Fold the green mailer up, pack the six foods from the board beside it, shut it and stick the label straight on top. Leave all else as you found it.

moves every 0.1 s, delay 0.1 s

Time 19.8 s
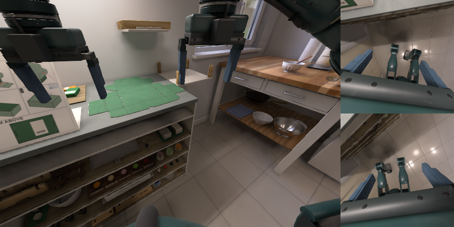C535 R521527324499600500599501516110e585507305 L446533311500600499599500515110e389512274 E491535

hold
R500498500 L500498500
R500493500e500493500 L500493500e500493500
R500487500e500486500 L500487500e500486500
R500481500e500481500 L500481500e500481500
R500477500e499479500 L500477500e501479500
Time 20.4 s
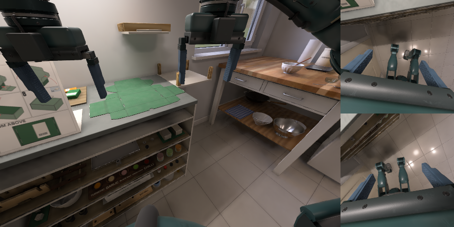C535 R521527324499600500599501516110e585508305 L446533311500600499599500515110e389513274 E491535

R500475500e498477500 L500474500e502477500
R500477500e499478500 L500477500e501478500
R500479500e500479500 L500480500e500480500
R500480500e500480500 L500480500e500480500
R500480500e500480500 L500479500e500480500
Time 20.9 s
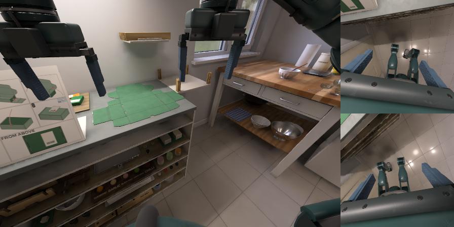C535 R521525324499600500599501516110e585507305 L446531311500600499599500515110e390512274 E491535

R500481500e500480500 L500481500e500480500
R500481500e500480500 L500481500e500481500
R500480500e500481500 L500481500e500481500
R500480500e500481500 L500480500e500480500
R500482500e500481500 L500481500e500480500
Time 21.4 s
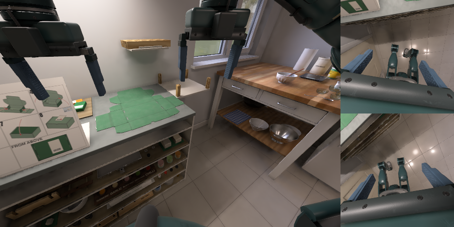C535 R521525324499600500599501516110e585507305 L445531311500600499599500515110e390512274 E491535

R500482500e500481500 L500482500e500481500
R500481500e500481500 L500482500e500481500
R500481500e500481500 L500482500e500481500
R500485500e501482501 L500484500e499483500
R500490500e502486501 L500490500e498487500
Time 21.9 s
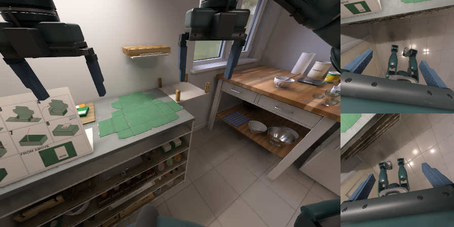C535 R521525324499600500599501516110e585507305 L446532311500600499599500515110e390512274 E491535

hold
hold
L500499500
hold
hold
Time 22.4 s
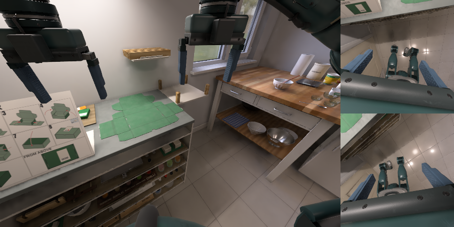C535 R521527324499600500599501515110e586507305 L446533311500600499599500515110e389512274 E491535

hold
B502497502
B505493505
B508489508
B510485511
B513481514
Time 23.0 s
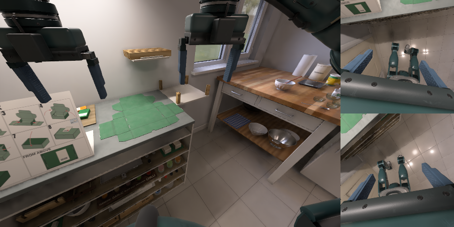C535 R521527324499600500599501516110e586507305 L446533311500600499599500515110e389512274 E491535

B516477516
B518474518
B520472521
B522469523
B524467525
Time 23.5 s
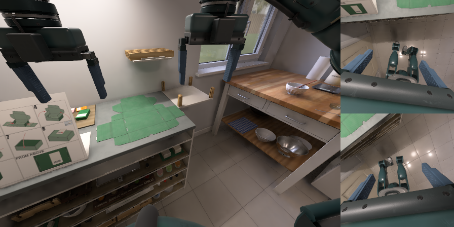C535 R521527324499600500599501516110e585507305 L446533311500600499599500515110e389512274 E491535

B526465526
B526464527
B527462527
B527462527
B527462528
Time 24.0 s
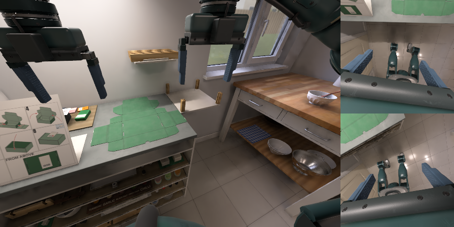C535 R521527324499600500599501515110e586507305 L446533311500600499599500515110e389512274 E491535

B527464528
B526464527
B525465525
B523467524
B522470522
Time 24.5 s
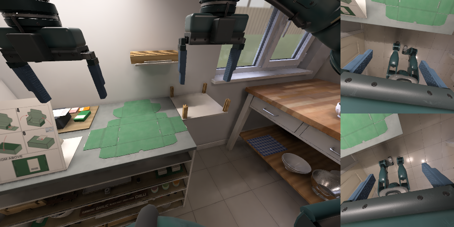C535 R521527324499600500599501516110e585507305 L446533311500600499599500515110e389512273 E491535

B520472520
B518475518
B515478516
B513482514
B510486511
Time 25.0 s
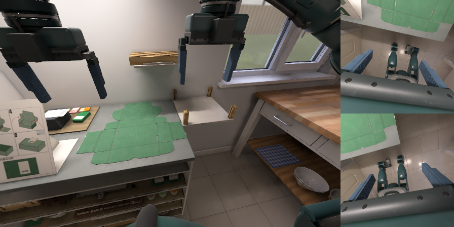C535 R521527324499600500599501516110e585507305 L446533311500600499599500515110e389512273 E491535

B507490507
B504494504
hold
hold
hold
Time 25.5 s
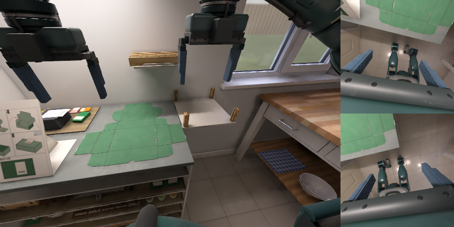C535 R521527324499600500599501516110e585507305 L446533311500600499599500515110e389512273 E491535

E512502
E537508
E563513
E577516
E568514
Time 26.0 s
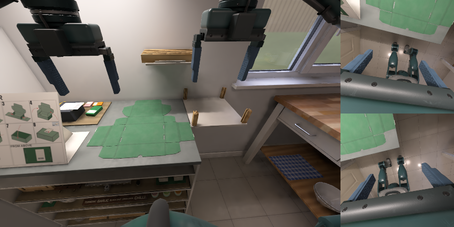C537 R533526321499600500600501503110e594506294 L456532317500600499600500503110e395511287 E498537

hold
hold
hold
hold
hold
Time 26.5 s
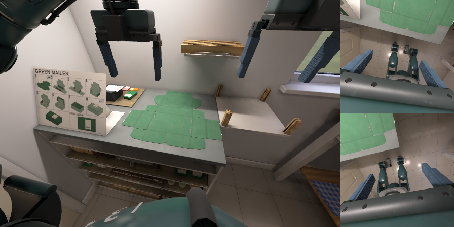C539 R553525311499600500598501480110e606505271 L477531325500600499598500480110e412510310 E512540

hold
hold
R490521498504500500460e505498493 L507517512497489498460e499498499
R480543497507499501460e508497488 L513534525494479496460e499498499
R476553496508499501460e508502493 L515541531493474495460e502506503
R476552496509499501460e505509501 L515541532494474495500e506513509
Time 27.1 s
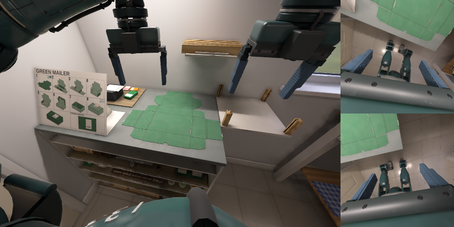C539 R548537310499600507598502480096e608505268 L481541332504600494600496500110e412510310 E512540

R476552496509499501460 L516542532494474496500
R476551495509499502460 L517542531494474496460
R475551495508499502460 L517541532494474495460
R475551496508499501460 L516541532494473495460
R475551496509499501460 L516541532494473495460
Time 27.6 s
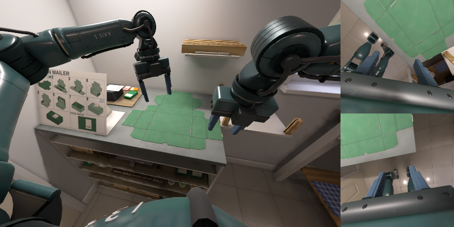C539 R534565308497597523598507482051e608511273 L490562348516598487588492547077e416519316 E512540

R476550495509499501460 L516541532494474495464
R476550495509500501463 L517541532494474495500
R476550496509500502500 L517541533494474495500
R476550496508499502500 L516541533494474495500
R477547496508499501500 L516541533494474495500
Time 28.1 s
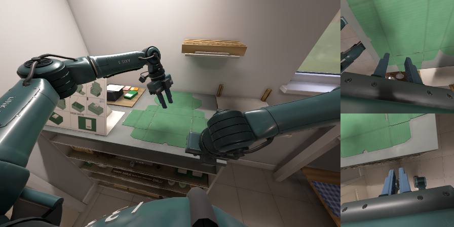C539 R521593306496592538598511484006e598521286 L498584365531594486555494583036e425531321 E512540

R486529497 L516541533494474495500
R495509499 L515538531494475496500
L510524519497484498500
L505509507500494499500
hold
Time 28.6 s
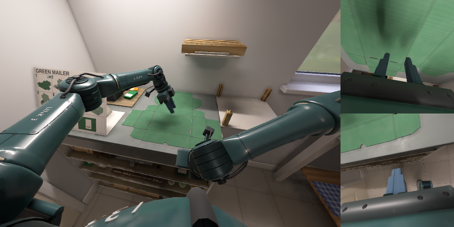C539 R516603305495590543598512486000e589529293 L505602379541591491520500598036e437543324 E512540

hold
hold
hold
R501500500
R501500501
hold
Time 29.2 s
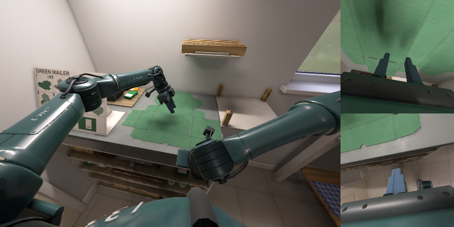C539 R517603305495590543598512486000e589529293 L505602379541591492520500598036e437543324 E512540

hold
hold
L501520500
L502539499499499500500
L502540499
L501525498
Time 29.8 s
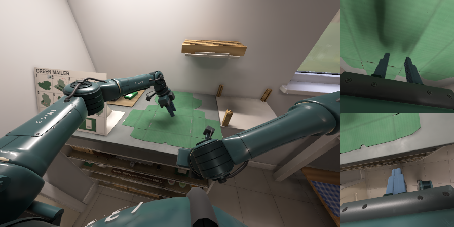C539 R517603305495590543598512486000e590529293 L505610379541591492519500598036e438548324 E512540

L498512487
L494505474
R500501500 L492506466
L492506464
L493506463
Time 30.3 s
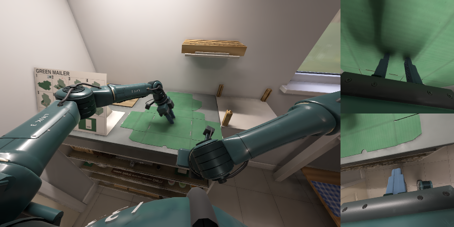C539 R517603305495590543598512486000e590529293 L504615371542590493519499598036e429549323 E512540

L493506465e475493493
L495506476
hold
hold
hold
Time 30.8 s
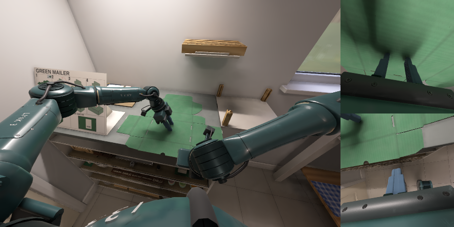C539 R517603305495590543598512486000e590529293 L501615359542590493519499598036e419546320 E512540

L498505488
L497505482
L497506485
hold
hold
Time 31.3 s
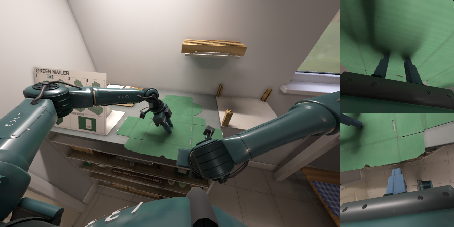C539 R517603305495590543598512486000e590529293 L501615355542591492519500598036e416545319 E512540

hold
L514505494
L528505491
L537505490
L538505491
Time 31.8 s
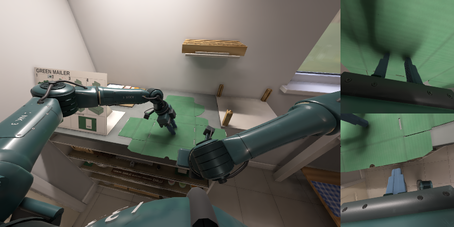C539 R517603305495590543598512486000e590529293 L507615353541591491519501598036e420545321 E512540

L499500502
hold
hold
hold
hold
L501494507503499507500
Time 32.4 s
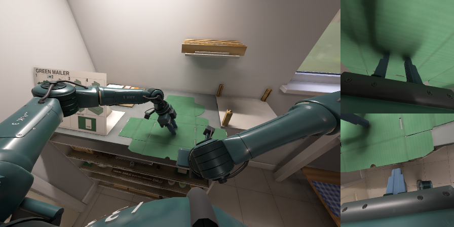C539 R517603305495590543598512486000e590529293 L506615353541591491519501598036e421545321 E512540

L502488513505499515500
L503490518507498521500
L501499520508498523500
L501504520508498523500
L501507519507498521500
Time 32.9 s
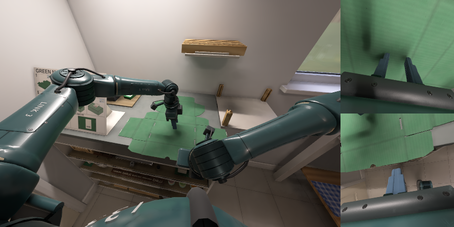C539 R517603305495590543598512486000e590529293 L507612361511599503517495598036e435538324 E512540

L501511512505499514500
L501514504
L504510499
L510507496
L518507493500501500500
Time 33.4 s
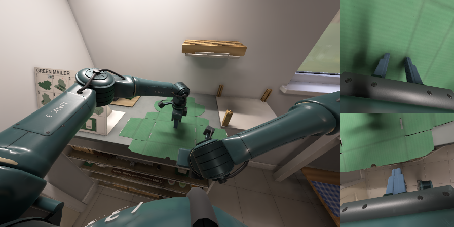C539 R517603305495590543598512486000e590529293 L508616366494599509517493598036e449538325 E512540

L525507489500502500500
L528507488500502499500
L527507488
L522507490500501499500
L516507492500501499500
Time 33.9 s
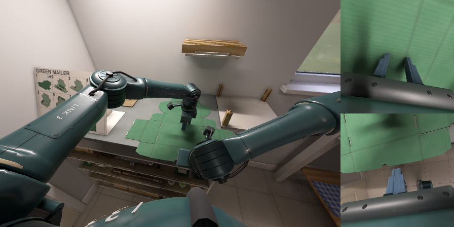C539 R517603305495590543598512486000e590529293 L519616361494599509519492598036e458539323 E512540

L510508495
hold
hold
L503507498
R501503501 L502505499499500497500
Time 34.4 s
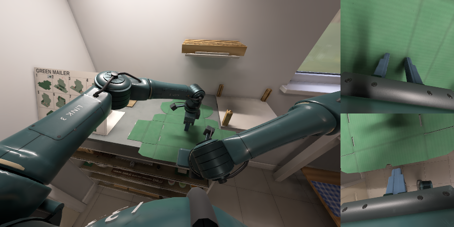C539 R517603305495590543598512486000e590529293 L522616360493599509520493598036e461539323 E512540

R502514501500499500500 L498495507495499491500
R502526501500498500500 L493485517491498483500
R501531500500498500500 L488483527488498477500
R502530500500498500500 L485490530486498474500
R502523502 L486498529486497475500
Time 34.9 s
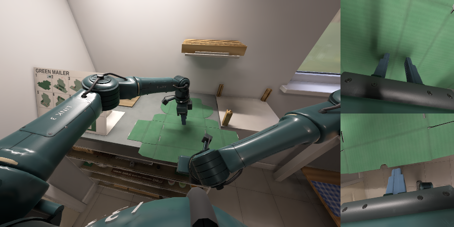C539 R517613305494590543599512488000e589535294 L518610368519598494517503599036e452542324 E512540

R502515503501499500500 L488503526488497477500
R502509504 L491509519491498483500
R502505507 L495518509496499492500
R502499509500499501500 L500518502
R501492507500499502500 L500510500
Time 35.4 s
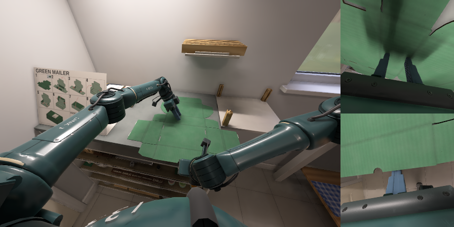C539 R518620308493590544599512490000e590540294 L514614378548586480516514598036e452554323 E512540

R501485508500499503500 L500509500500500500500
R502478512501498504500
R502467516501498505500
R502456520502497506500
R503456521502497507500
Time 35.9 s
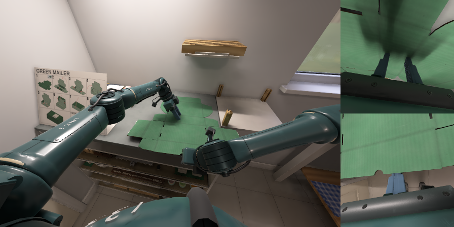C539 R519608312486589544598519493000e596534290 L514615379549585482516512598037e452555323 E512540

R503464520501498506500e515479484
R503472520501499504500e511483488
R503474521501499504500e509487489
R503476522501498504500
R504478523501498504500
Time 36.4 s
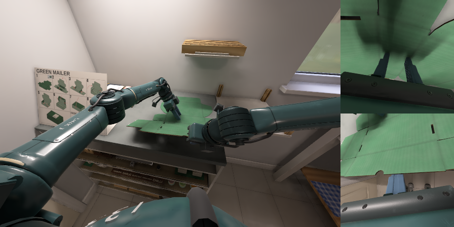C539 R521590321476586545596528498000e604523282 L514615379549585482515511598037e452555323 E512540

R504480524500499504500
R503480524500499504500
R504480524
R504482525500499501500
R504484526
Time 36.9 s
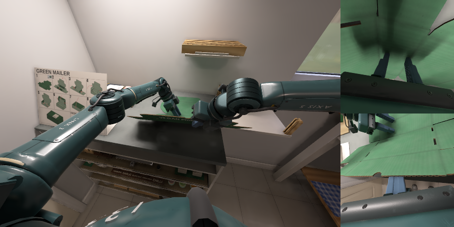C539 R522579332470584545594534500000e607521279 L514615379549585482516511598037e452555323 E512540

R504484526
R505484531
R506484539
R507487540
R506491535
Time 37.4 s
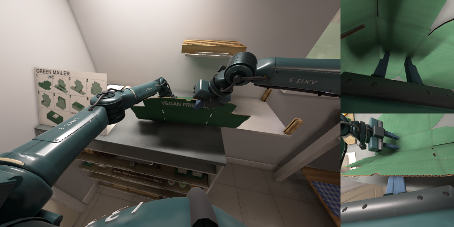C539 R525570349469584544594534501000e604520281 L514615379549585482516511598037e452555323 E512540

R504496523e492498505
R501500507e497497501
R498504487
R495511465
R494511463
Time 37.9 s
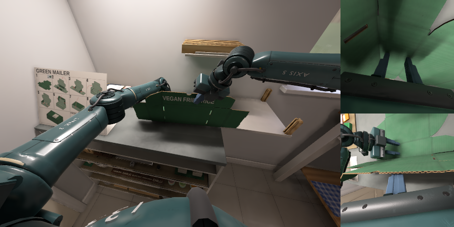C539 R526569352469584544594534501000e602520283 L514615379549585482516512598036e452554323 E512540

R497506480
hold
hold
hold
R500501501500500500500
R499505495
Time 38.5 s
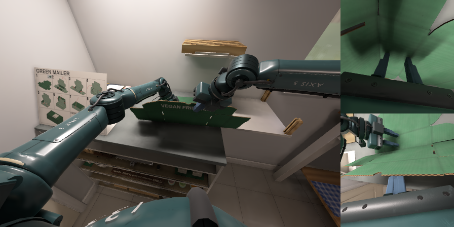C539 R524571344469584545594534501000e605519280 L514615379549585482516511598037e452555323 E512540

R497512484
R496517475
R495518472
R495519474e502500498
R496521477499501498500
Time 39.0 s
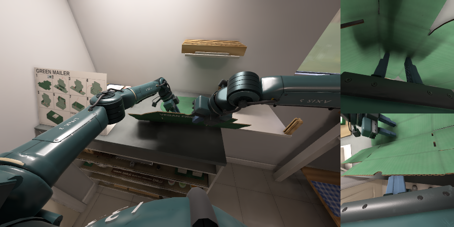C539 R522578333470584545594534501000e607520279 L514615379549585482516511598037e452555323 E512540

R497523478499502497500
R497523479499502496500
R496527477499502496500 L499503494499501502500
R495533474499502495500 L497493491501501502500
R496531475499502495500 L496484485503500501500
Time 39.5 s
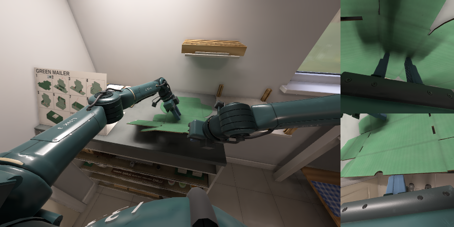C539 R520592320476586545596528497000e605522281 L513614378548586482516511598037e451554323 E512540

R496522478 L495477478505500499500
R497516481500501498500 L495478472505500499500
R494509478500502495500 L495486469505500499500e458484494
R488499473502505490500 L495497465505500499500
R488496477503505489500e455488521 L494509467503500499500
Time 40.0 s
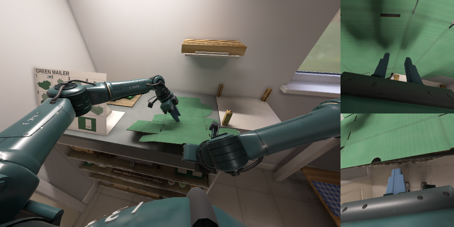C539 R517601308486588546598519493000e598527288 L511605364549587491516502599036e428547322 E512540

R493500488 L496517479
R500506497 L499521489
R501508501 L500520492
R500508501 L499515494
R499508500 L498508496
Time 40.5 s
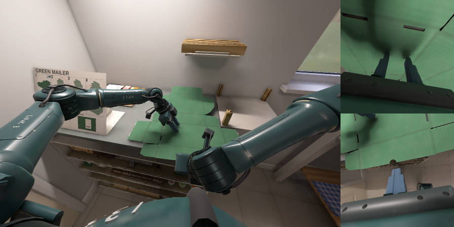C539 R515602303494588548599512490000e586525294 L509614355550586492516500599036e420549320 E512540

R498510512504499497500 L494494504
R494511534510497492500 L486477515500499498500
R489508550513496490500 L476468525500497498500
R484502554513497492500 L465473529500493500500
R487498542509499495500 L461481530500490501500
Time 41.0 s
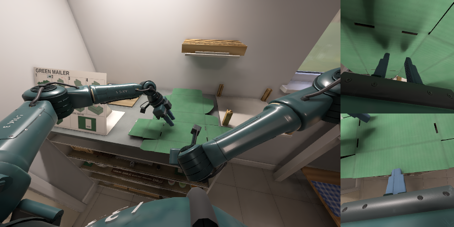C539 R512606318501580559600502495000e579528297 L502606362551586494513500599036e416547319 E512540

R493498520504500498500 L458485530499489502500
R498499505 L458488531500488503500e488489495
L459489532501486502500
L466494533501482499500
L477502535502477495500
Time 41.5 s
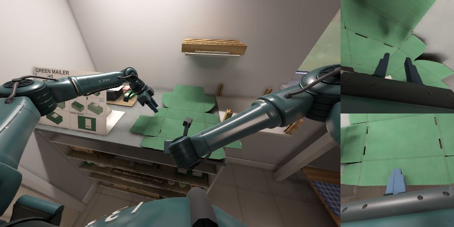C539 R509605326503577564600500496000e573528298 L479598379549587506489499599036e408542316 E512540

L488509535503474492500
L494511533503473490500
L497509524503479491500
L500505511502490495500
hold
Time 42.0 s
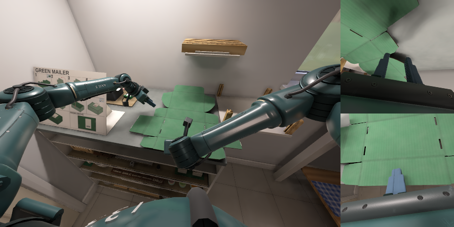C539 R509605326503577564600500496000e573528298 L474602394553579531449500586036e406545314 E512540

L501500500
hold
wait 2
R499500500
hold
hold
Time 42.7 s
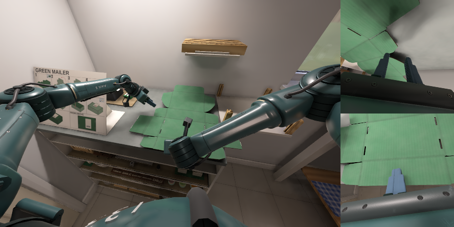C539 R509605326503577564600500496000e573528298 L475602395553579532449500586036e406546314 E512540

hold
R502503514500500500540
R503506529500501500540
R505508535500501500540
R504509531500501500540
R503512521501501500540
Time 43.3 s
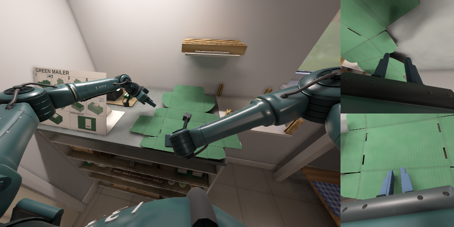C539 R510608336503577564600500495021e574529298 L475602395553579531449500586036e406546314 E512540

R501516509501500500540
R500516503500500500540
R500513500500500500540
R499511495500500500540
R498511491498500500539
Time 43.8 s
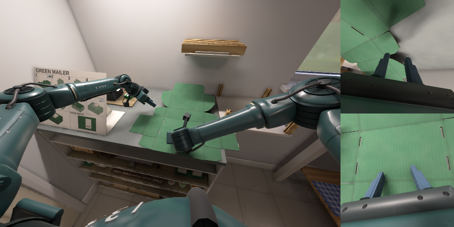C539 R511613343504576565600500494065e573534300 L474602395553579532449500586036e406546315 E512540

R498511484
R496511477
R498511473
R498511472496500500500
R498511476
